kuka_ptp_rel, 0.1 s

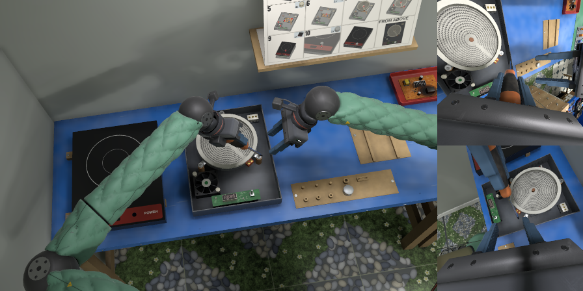R joints 53 32 -59 114 -109 77 -4, 684 53 222, 7 55 -83, 97 -24 -8, 52. L joints 70 53 -76 111 98 -69 23, 711 150 233, -6 -51 -86, -50 -73 46, 29. Torso joints 768. Base. Camera 105 317 1415, 46 -8 -89, -26 -96 -5

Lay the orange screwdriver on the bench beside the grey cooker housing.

R: PTP_REL {A1 -0.41, A2 -0.88, A3 0.67, A4 -0.31, A5 0.30, A6 -2.24, A7 -2.23}
L: PTP_REL {A1 -0.53, A2 0.62, A3 0.38, A4 -0.10, A5 1.40, A6 0.61, A7 2.04}
L: GRIP(0.0)
